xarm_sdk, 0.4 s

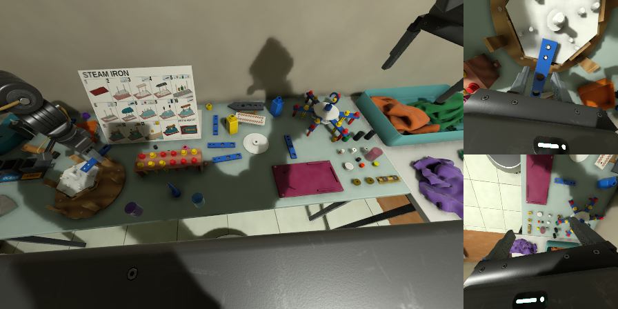R 410 -400 1242, 0 0 -100, 93 37 0, 110. L 488 483 911, 0 0 -100, 47 88 0, 44. Base. Camera 120 -5 1449, 54 -4 -84, -7 -100 0
right.set_servo_cartesian([410.1, -400.4, 1241.5, 179.8, 0.2, 111.6])
right.set_gripper_position(850)
left.set_servo_cartesian([487.9, 483.3, 910.8, -179.8, 0.1, 152.2])
left.set_gripper_position(340)
base.move(0.0, 0.0, 0.0)

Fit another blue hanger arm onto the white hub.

right.set_servo_cartesian([409.8, -400.6, 1241.7, 179.8, 0.2, 111.6])
left.set_servo_cartesian([499.4, 422.0, 939.0, -179.8, 0.3, 144.0])
